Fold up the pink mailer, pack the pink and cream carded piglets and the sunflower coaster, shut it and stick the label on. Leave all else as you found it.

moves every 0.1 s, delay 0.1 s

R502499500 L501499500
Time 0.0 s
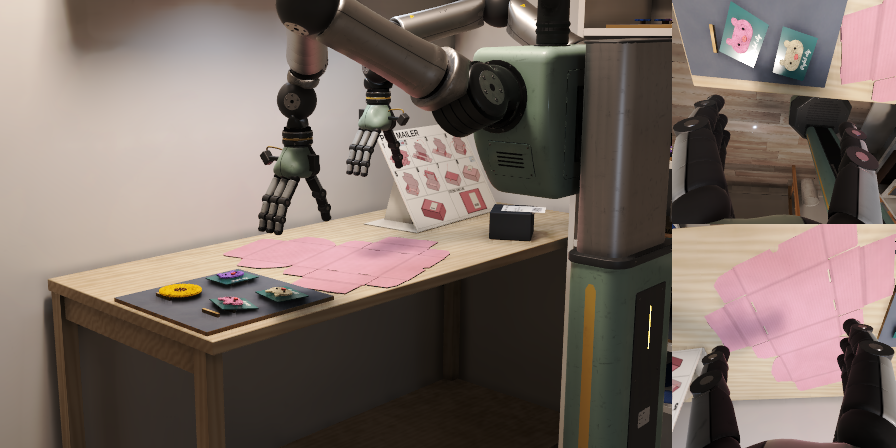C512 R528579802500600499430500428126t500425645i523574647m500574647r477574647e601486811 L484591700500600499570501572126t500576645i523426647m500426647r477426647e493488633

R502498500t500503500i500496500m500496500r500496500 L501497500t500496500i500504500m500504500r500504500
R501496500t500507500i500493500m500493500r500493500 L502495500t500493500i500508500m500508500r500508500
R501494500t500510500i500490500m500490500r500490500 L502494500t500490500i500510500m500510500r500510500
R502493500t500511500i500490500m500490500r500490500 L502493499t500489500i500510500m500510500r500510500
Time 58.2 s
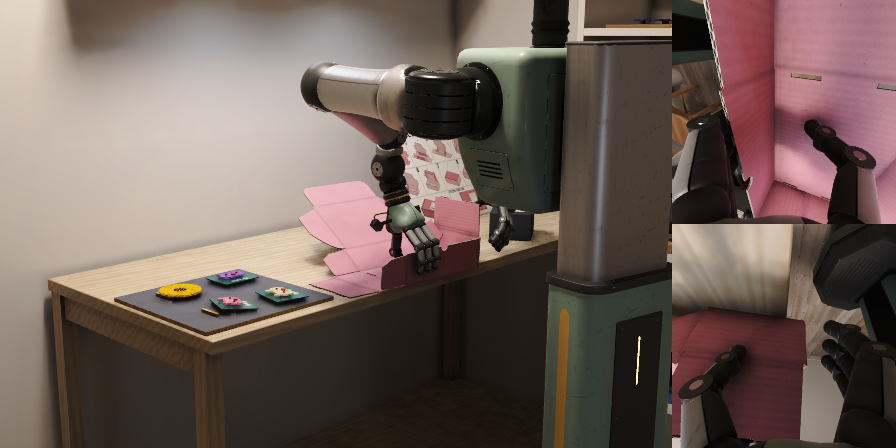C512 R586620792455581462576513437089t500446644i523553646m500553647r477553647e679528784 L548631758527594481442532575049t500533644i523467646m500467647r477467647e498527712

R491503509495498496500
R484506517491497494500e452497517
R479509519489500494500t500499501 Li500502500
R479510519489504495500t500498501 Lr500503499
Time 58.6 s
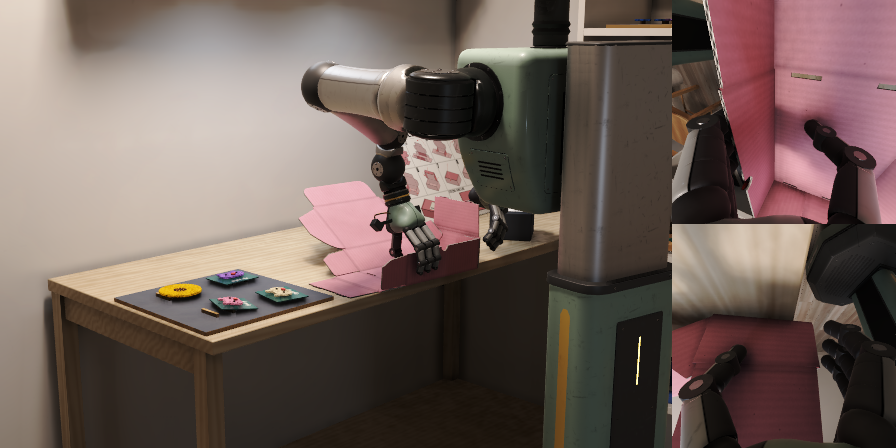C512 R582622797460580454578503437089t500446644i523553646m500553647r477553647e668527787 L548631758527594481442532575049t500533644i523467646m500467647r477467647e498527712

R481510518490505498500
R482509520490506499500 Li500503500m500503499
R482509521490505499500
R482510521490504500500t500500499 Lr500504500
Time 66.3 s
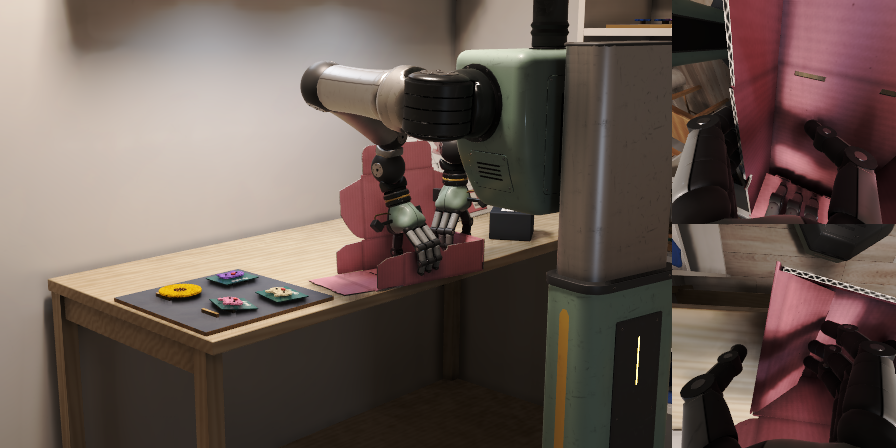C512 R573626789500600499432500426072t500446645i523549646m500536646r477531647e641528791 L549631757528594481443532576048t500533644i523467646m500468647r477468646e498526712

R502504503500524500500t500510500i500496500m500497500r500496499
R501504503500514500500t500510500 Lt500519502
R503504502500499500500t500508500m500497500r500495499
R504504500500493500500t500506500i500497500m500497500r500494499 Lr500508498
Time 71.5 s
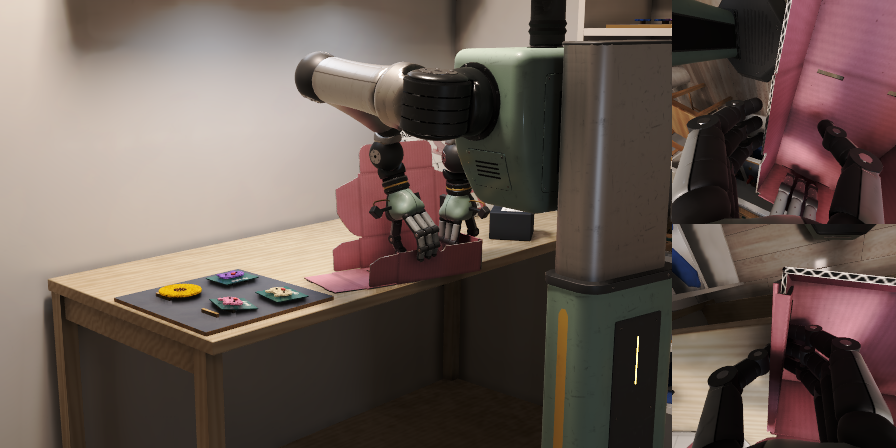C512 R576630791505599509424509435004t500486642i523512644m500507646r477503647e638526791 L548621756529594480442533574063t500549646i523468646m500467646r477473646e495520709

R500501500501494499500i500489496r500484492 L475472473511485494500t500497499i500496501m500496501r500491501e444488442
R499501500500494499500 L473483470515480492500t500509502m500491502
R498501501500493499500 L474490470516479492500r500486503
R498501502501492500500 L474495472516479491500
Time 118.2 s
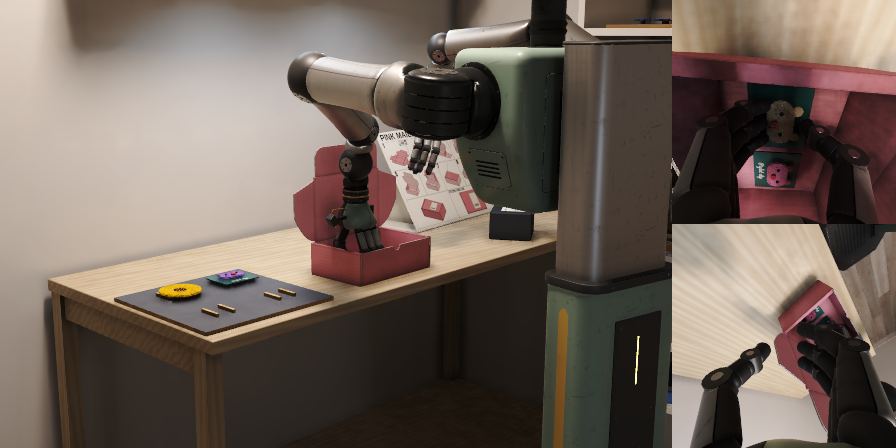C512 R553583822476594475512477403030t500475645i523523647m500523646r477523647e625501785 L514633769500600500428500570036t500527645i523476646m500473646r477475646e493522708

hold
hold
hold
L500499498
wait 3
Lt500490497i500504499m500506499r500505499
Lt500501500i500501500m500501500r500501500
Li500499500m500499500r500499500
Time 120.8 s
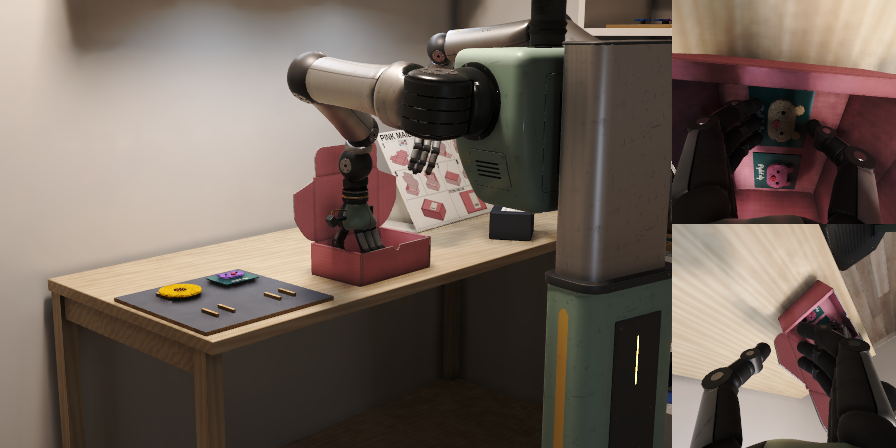C512 R553583822476594475512477403030t500475645i523523647m500523646r477523647e625502785 L514632769500600500428500570051t500535645i523466646m500466646r477467646e493521708

L500472499t500512500i500489500m500489500r500488500
L500463499t500513500i500488500m500488500r500488500
L498459496t500513500i500488500m500488500r500488500
L488462484t500513500i500488500m500488500r500488500
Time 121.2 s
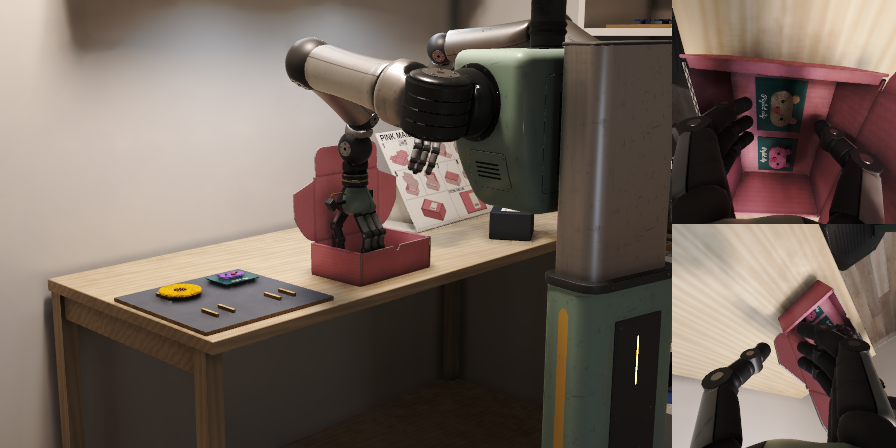C512 R553583822476594475512477403030t500475645i523523647m500523646r477523647e625502785 L514621769500600500428500570075t500547645i523454646m500454647r477454647e492513706

L476468471t500511500i500490500m500490500r500490500
L464479460
L456489455e468489459
L451495456e471493458
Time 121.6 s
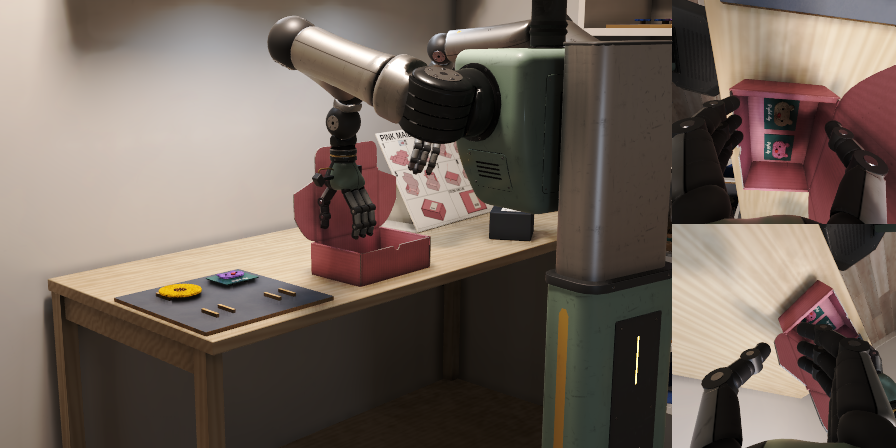C512 R553583822476594475512477403030t500475645i523523647m500523646r477523647e625502785 L505608758500600500428500570100t500559645i523442647m500442647r477441647e482504693

L450496460499501500500e475496459
L448498462e478500461
L445498465e480503461
L444501470500500500500e482512466
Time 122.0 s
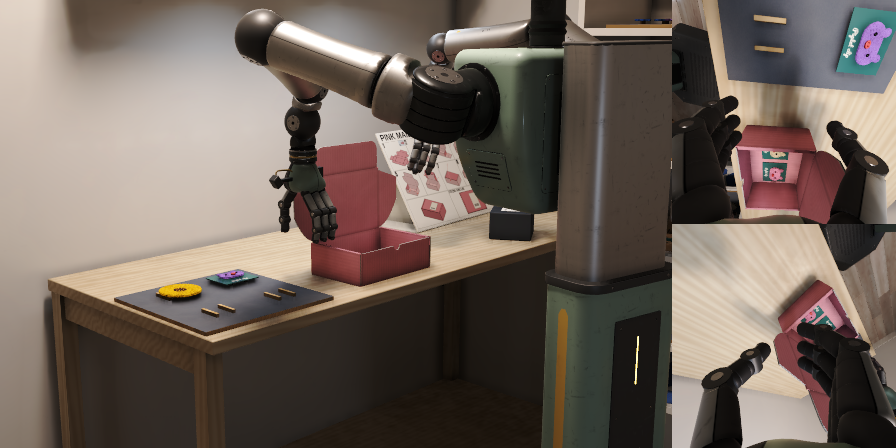C512 R553583822476594475512477403030t500475645i523523647m500523646r477523647e625502785 L480606739500600499429500571102t500561645i523441647m500441647r477441647e468502669

L442503475
L439506480
L438507486e495513495
L438509491e497518505
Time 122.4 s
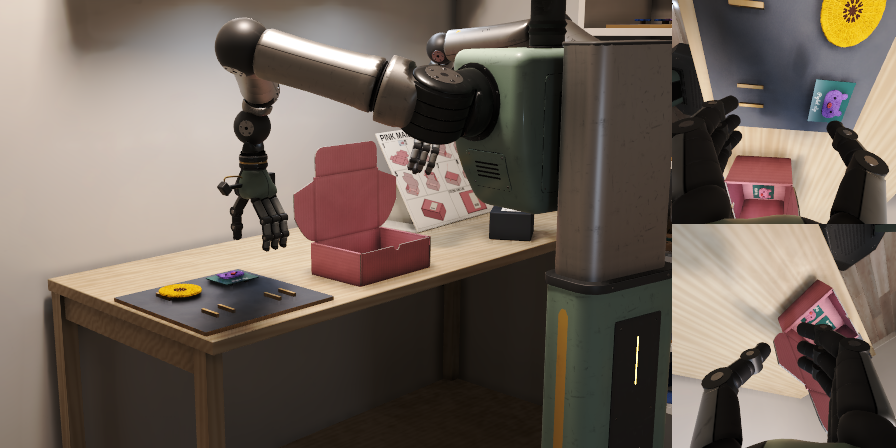C512 R553583821476594475512478403030t500475645i523523647m500523646r477523647e625502785 L457608729500600499429501571103t500561645i523441647m500441647r477441647e464506661

L439510493
L437511494500501501500e503520525
L442509495e506523531
L465506497500500501500
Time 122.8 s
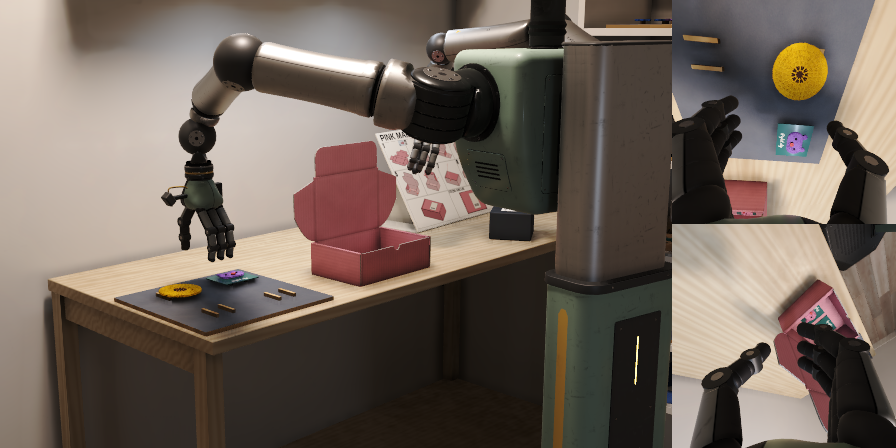C512 R553583822476594475512478403030t500475645i523523647m500523646r477523647e625502785 L426613725501600498430502571103t500561645i523441647m500441647r477441647e464516667

L490501499
hold
hold
hold
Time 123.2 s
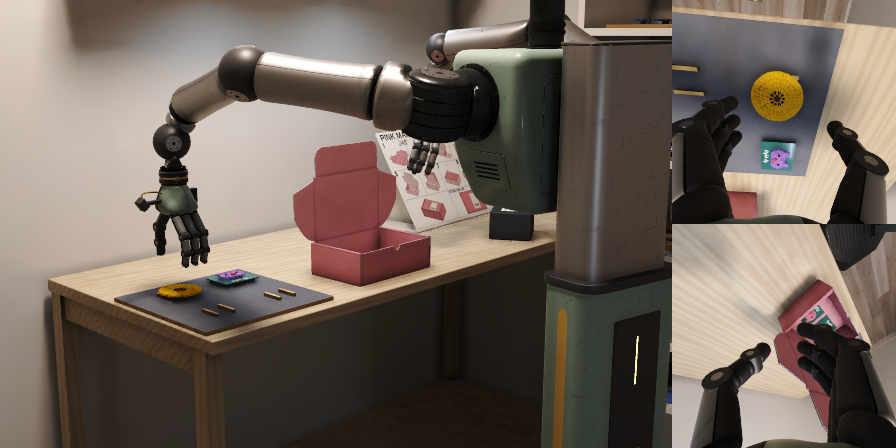C512 R553583822476594475512478403030t500475645i523523647m500523646r477523647e625502785 L420614724501600498429502571103t500561645i523441647m500441647r477441647e464517669

L501500500500500500500
hold
hold
L502498499
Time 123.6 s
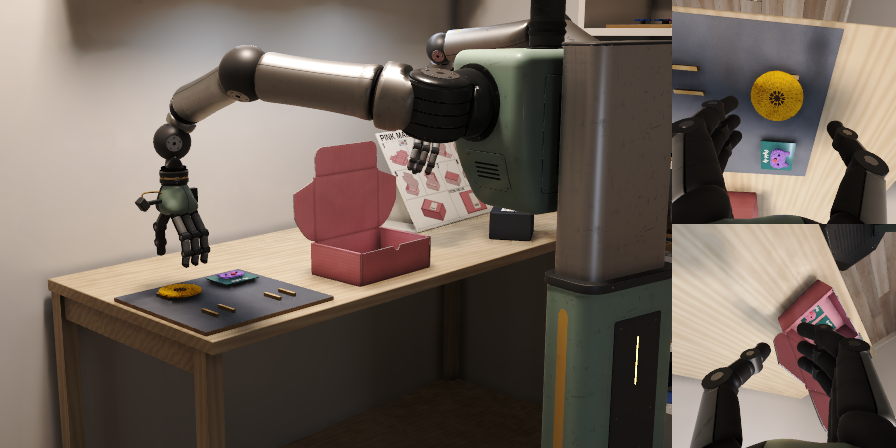C512 R553583822476594475512477403030t500475645i523523647m500523646r477523647e625502785 L420615725501600498430502571103t500561645i523441647m500441647r477441647e464517669

hold
L503498499
L503498499
hold
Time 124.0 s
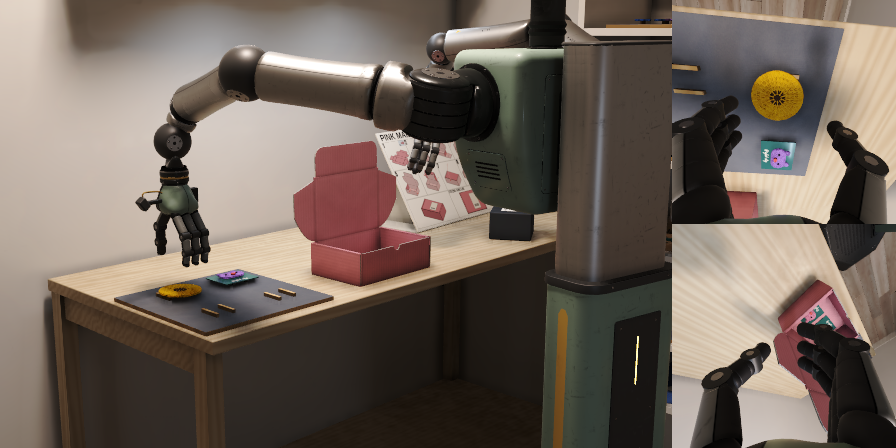C512 R553583822476594475512478403030t500475645i523523647m500523646r477523647e625502785 L421614725501600499429502571103t500561645i523441647m500441647r477441647e464517669

hold
L502513495
L502528491
L502535491e496526499
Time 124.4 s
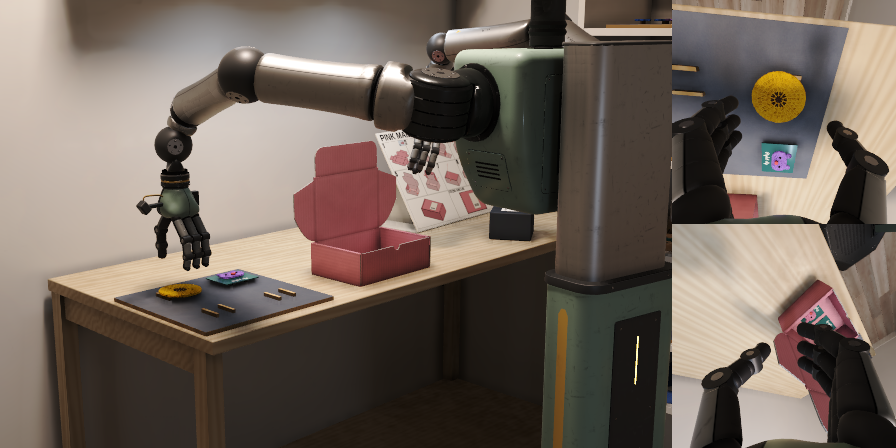C512 R553583822476594475512478403030t500475645i523523647m500523646r477523647e625502785 L421618723501600498429502571103t500561645i523441647m500441647r477441647e464518668

L501532494
L501523495
L502513498
L502506500
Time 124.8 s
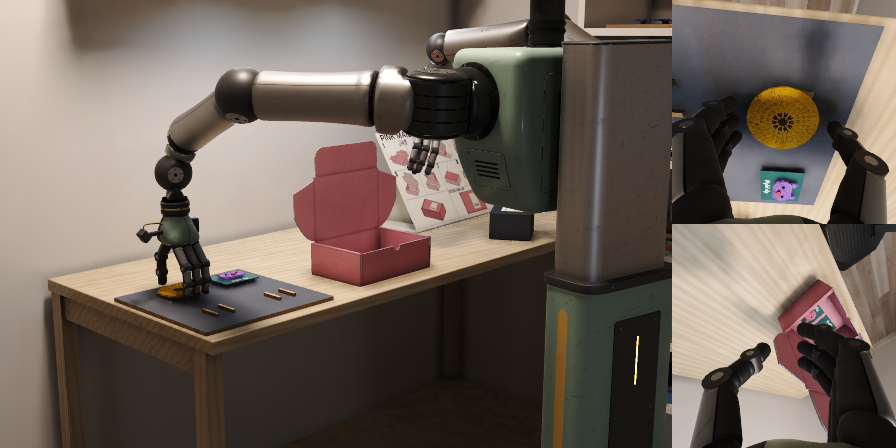C512 R553583822476594475512478403030t500475645i523523647m500523646r477523647e625501785 L421631721501600498429502571103t500561645i523441647m500441647r477441647e463527667

L502503500
L502501500
L501500499
hold
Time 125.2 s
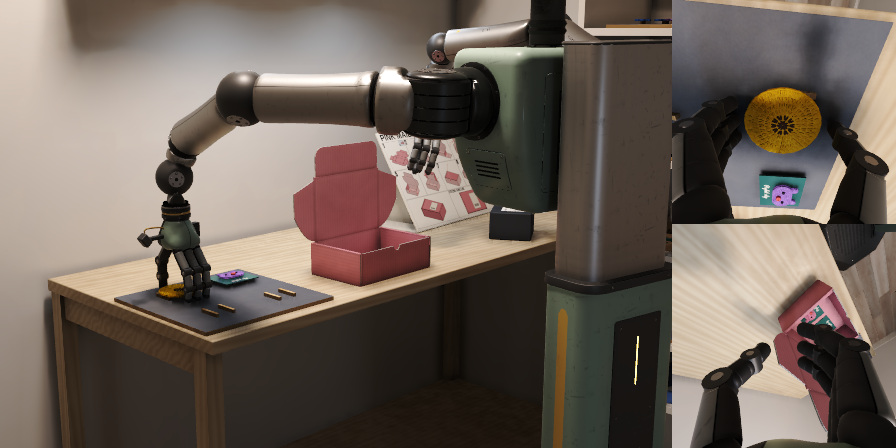C512 R553583822476594475512478403030t500475645i523523647m500523646r477523647e625501785 L421632721501600498429502571103t500561645i523441647m500441647r477441647e463528668

hold
L502498499t500497500i500502500m500501500r500501500
Lt500494500i500505500m500505500r500505500
L501498499t500491500i500509500m500508500r500508500
Lt500489500i500511500m500510500r500511500
Li500512500m500511500r500511500
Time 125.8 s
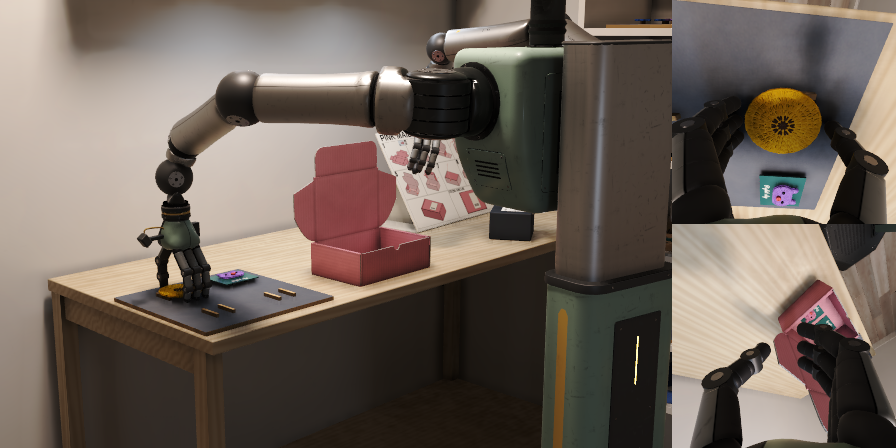C512 R553583822476594475512478403030t500475645i523523647m500523646r477523647e625501785 L421632721501600498429502571091t500555645i523447646m500446647r477446647e463528668

Lt500496500i500511500m500505500r500512500
Lt500505500i500501500m500501500r500499500
Lt500501500m500501500r500498500
Lt500495501i500499500m500502500r500499500
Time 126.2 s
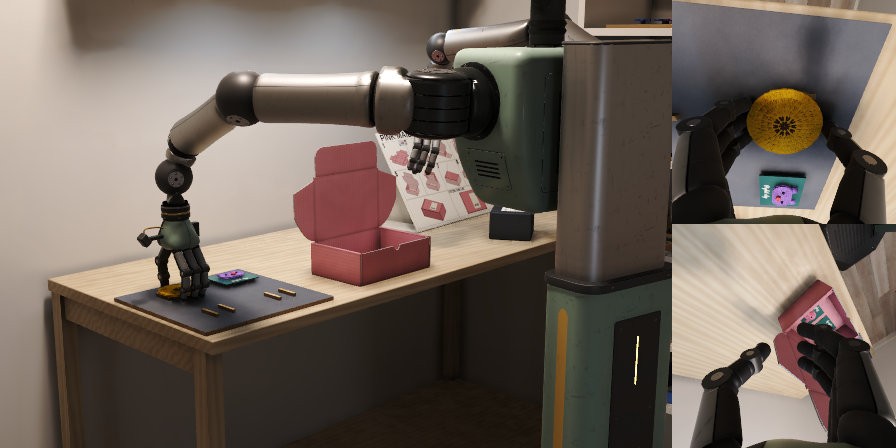C512 R553583822476594475512478403030t500475645i523523647m500523646r477523647e625501785 L421632721501600498429502571087t500555645i523455647m500450647r477454647e463528668

Lt500489500i500506500m500508500r500507500
hold
Lt500491500i500507500m500509500r500507500
Lt500491500m500509500
L502498499
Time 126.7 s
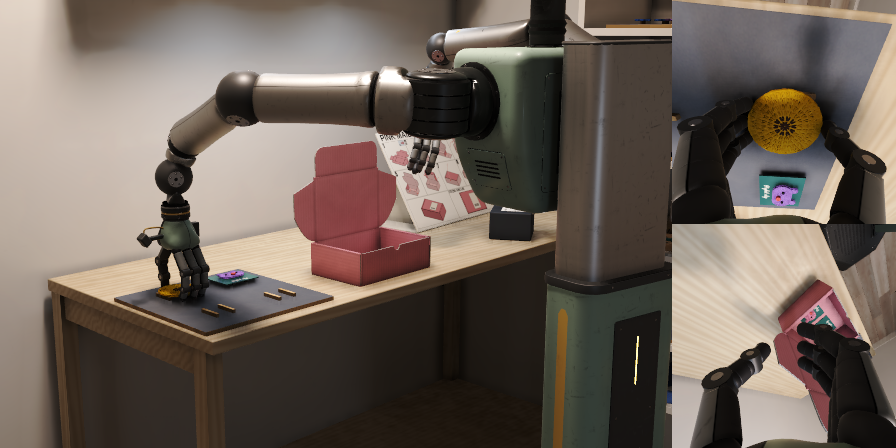C512 R553583822476594475512478403030t500475645i523523647m500523646r477523647e625501785 L421632721501600498429502571083t500552645i523457647m500452647r477456647e463528668

L502496499t500490500
L501494499
L501490499
L502485499
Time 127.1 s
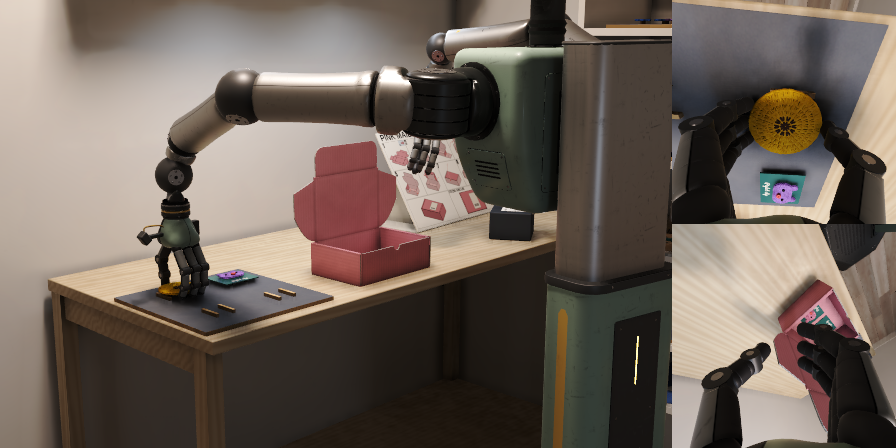C512 R553583822476594475512478403030t500475645i523523647m500523646r477523647e625501785 L421631721501600498429502571081t500551645i523458647m500453647r477457647e463528667

L502479499
L502474499
L502472499
L501474499
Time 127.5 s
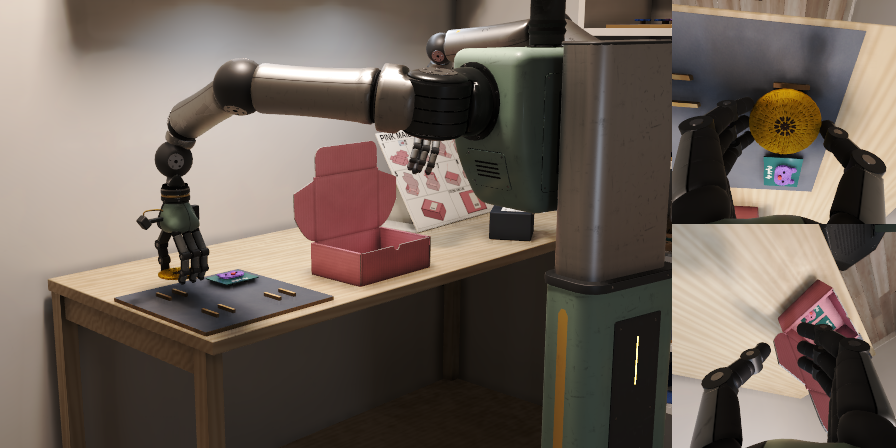C512 R553583822476594475512477403030t500475645i523523647m500523646r477523647e625501785 L421622721501600499429501571080t500551645i523458647m500453647r477457647e462523665

L502484499500500500500
L502494499
hold
hold
